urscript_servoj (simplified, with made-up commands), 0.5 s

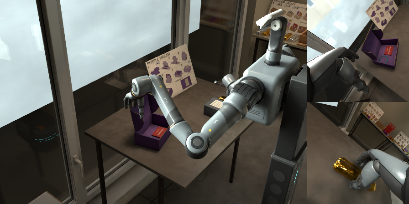R joints 18 77 -65 112 31 -84 147, 409 -446 28, 1 -1 -100, 1 -100 1, 59, tips 17 9 124, 27 84 125, 6 84 124, -16 84 121. L joints 10 60 9 116 72 -83 -3, 535 369 320, -2 1 -100, -88 47 2, 93, tips 16 8 123, 29 -102 125, 6 -101 125, -17 -101 121. Torso joints 749. Camera -403 1477 1263, 51 -68 -53, -80 -60 0
right: servoj([0.3165, 1.3431, -1.1266, 1.9560, 0.5399, -1.4619, 2.5596])
right: rq_move(98)
right: set_thumb([0.017, 0.009, 0.124])
right: set_index([0.027, 0.084, 0.125])
right: set_middle([0.006, 0.084, 0.124])
right: set_ring([-0.016, 0.084, 0.121])
left: servoj([0.1730, 1.0554, 0.1594, 2.0307, 1.2598, -1.4455, -0.0542])
left: rq_move(8)
left: set_thumb([0.016, 0.008, 0.123])
left: set_index([0.029, -0.102, 0.125])
left: set_middle([0.006, -0.101, 0.125])
left: set_ring([-0.017, -0.101, 0.121])
set_torso([0.749])

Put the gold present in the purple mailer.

right: rq_move(138)
right: set_thumb([0.017, 0.015, 0.124])
right: set_index([0.027, 0.075, 0.125])
right: set_middle([0.006, 0.074, 0.124])
right: set_ring([-0.015, 0.074, 0.121])
left: set_thumb([0.017, 0.008, 0.124])
left: set_middle([0.006, -0.102, 0.125])
left: set_ring([-0.018, -0.102, 0.121])
